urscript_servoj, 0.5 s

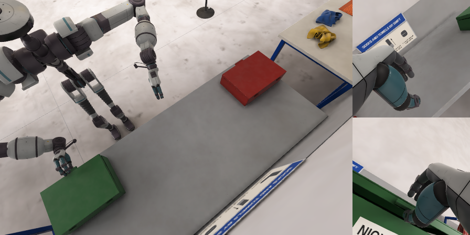R joints 86 65 -123 121 -71 -91 129, 609 -290 953, 96 0 -29, 29 1 96, 35, tips 21 30 153, 30 86 154, 6 86 155. L joints 126 108 -118 133 58 -31 24, 519 444 1025, 30 -7 -95, -92 25 -30, 48, tips 21 -24 154, 30 -92 155, 6 -93 155. Torso joints 499. Base. Camera 1151 233 1988, -38 19 -90, 58 81 -7
servoj([1.4952, 1.1325, -2.1398, 2.1087, -1.2327, -1.5843, 2.2564]) # right
rq_move(180) # right
set_thumb([0.021, 0.030, 0.153]) # right
set_index([0.030, 0.086, 0.154]) # right
set_middle([0.006, 0.086, 0.155]) # right
servoj([2.2005, 1.8768, -2.0663, 2.3168, 1.0038, -0.5374, 0.4171]) # left
rq_move(151) # left
set_thumb([0.021, -0.024, 0.154]) # left
set_index([0.030, -0.092, 0.155]) # left
set_middle([0.006, -0.093, 0.155]) # left
set_torso([0.499])
set_base([0.000, 0.000, 0.0000])

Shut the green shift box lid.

servoj([1.4292, 1.1262, -2.0822, 2.0823, -1.2633, -1.5846, 2.2573]) # right
rq_move(186) # right
set_thumb([0.022, 0.033, 0.152]) # right
set_index([0.030, 0.086, 0.155]) # right
set_thumb([0.021, -0.023, 0.154]) # left
set_index([0.030, -0.093, 0.155]) # left
set_base([0.000, 0.000, 0.0002])
